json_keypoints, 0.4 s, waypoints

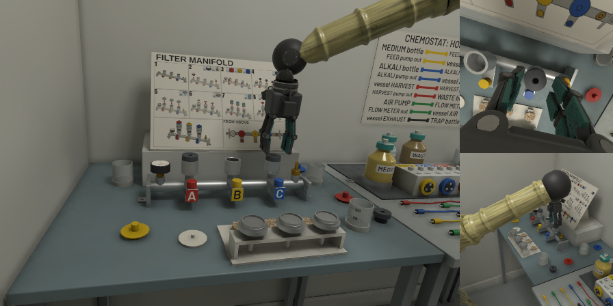R 786 -240 157, 7 -3 -100, -35 -94 0, 50. Camera 215 298 362, 79 -54 -29, -54 -84 8
{"arm": {"points": [777.9, -236.3, 276.9, 798.1, -206.6, 157.2, 773.7, -272.5, 157.3]}}

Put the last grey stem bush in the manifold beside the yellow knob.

{"arm": {"points": [714.5, -289.2, 293.3, 732.7, -258.5, 173.5, 708.3, -324.4, 173.5]}}
